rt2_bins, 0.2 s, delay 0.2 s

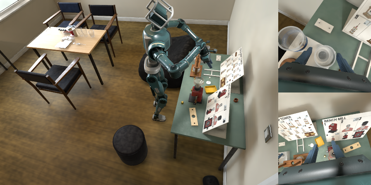R 489 -301 1183, 49 -8 -87, -16 -99 0, 45. L 581 267 843, 52 4 -85, 7 -100 0, 80. Base. Camera 149 -1460 2224, -17 63 -76, 99 11 -13

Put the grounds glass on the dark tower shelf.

0 128 128 128 128 128 128 150 128 128 128 128 128 130 163 128 128 128
